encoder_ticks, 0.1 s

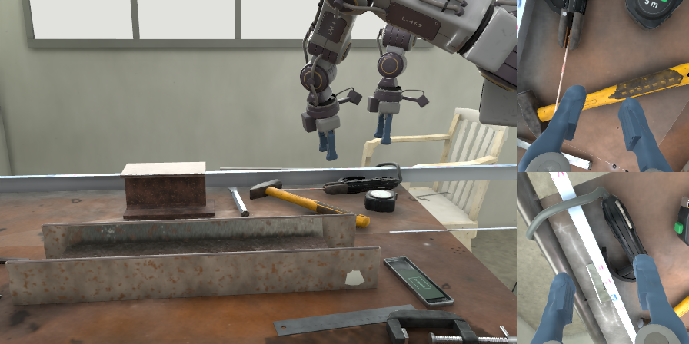R joints 133 30 36 134 45 -7 -26, 296 -189 138, 4 2 -100, -43 90 0, 53. L joints 117 11 51 99 35 -25 41, 374 23 144, -7 -28 -96, -62 76 -18, 30. Torso joints 485. Base. Camera 75 1022 423, 41 -86 -31, -90 -43 0
3559,2394,2462,3570,2561,1973,1752,53,3379,2172,2627,3176,2447,1758,2512,30,485,0,0,2048

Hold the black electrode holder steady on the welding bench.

3473,2339,2468,3561,2523,2059,1717,51,3287,2195,2620,3159,2406,1836,2571,26,485,0,0,2048
